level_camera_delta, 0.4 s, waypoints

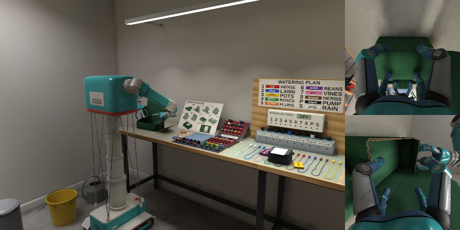R -163 498 2319, -75 38 55, 18 -68 71, 93, tips 0 -54 123, 53 0 123, 0 52 123, -53 0 123. L -317 499 2429, 21 97 -15, -14 18 97, 79, tips 0 47 123, 46 0 123, 0 -45 123, -46 0 123. Base. Camera 1454, 0 20 98, 100 2 0

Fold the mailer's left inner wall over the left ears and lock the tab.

R503513499500500501505t500496499i500500500m500500500r484500497 L516534491503500506502t500499500i500500500m500498501r499500500 B500500500
